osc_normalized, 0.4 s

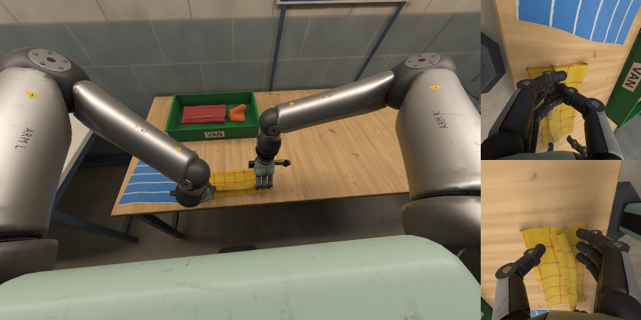R 444 -123 44, 0 0 -100, -100 0 0, 50, tips 0 -34 145, 23 32 146, 0 33 146, -23 33 147. L 418 109 55, 48 0 -88, 88 -1 48, 0, tips 0 1 142, 23 0 143, 0 -13 149, -23 0 144. Base. Head -5 55. Camera 127 -7 653, 57 -5 -82, -9 -100 0

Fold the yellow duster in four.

[0.012, 0.030, -0.116, -0.011, 0.031, -0.001, 0.20, 0.000, 0.000, 0.000, 0.000, 0.000, 0.000, 0.000, 0.000, 0.000, 0.000, 0.000, 0.000, 0.000, 0.000, 0.000, 0.000, 0.000, 0.000, 1.00, 0.000, 0.000, 0.000, 0.000, 0.000, 0.000, 0.000, 0.000, 0.000, 0.000, 0.000, 0.000, 0.000, 0.000, 0.000, 0.000, 0.000]
